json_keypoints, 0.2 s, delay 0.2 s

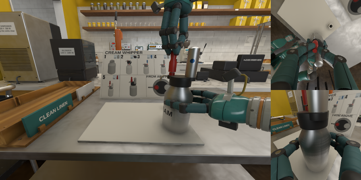R 522 47 103, 46 87 -14, 88 -47 0, 72, tips 0 -47 145, 12 41 146, -12 42 146. L 526 75 246, 0 0 -100, 92 -39 0, 4, tips 0 11 145, 12 -9 146, -12 -11 147. Base. Head 25 17. Camera 192 39 224, 87 40 -29, 42 -91 0
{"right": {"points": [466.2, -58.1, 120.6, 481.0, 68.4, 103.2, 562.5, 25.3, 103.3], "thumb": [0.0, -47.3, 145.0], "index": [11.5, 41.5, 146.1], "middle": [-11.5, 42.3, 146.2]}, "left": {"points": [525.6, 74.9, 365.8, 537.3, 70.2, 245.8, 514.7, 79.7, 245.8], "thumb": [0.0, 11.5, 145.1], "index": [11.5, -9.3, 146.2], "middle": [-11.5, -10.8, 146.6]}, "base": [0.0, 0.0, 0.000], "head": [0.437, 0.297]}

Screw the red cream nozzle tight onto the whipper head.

{"right": {"points": [466.2, -58.1, 120.6, 487.5, 64.9, 103.2, 555.9, 28.7, 103.1], "thumb": [0.0, -5.5, 134.3], "index": [11.5, 8.7, 138.7], "middle": [-11.5, 10.3, 139.4]}, "left": {"points": [524.3, 74.4, 364.5, 527.6, 64.6, 244.5, 521.5, 83.7, 244.4], "thumb": [0.0, -3.4, 138.2], "index": [11.5, 0.8, 142.0], "middle": [-11.5, 1.6, 141.4]}, "base": [-0.2, 0.1, 0.000], "head": [0.435, 0.297]}
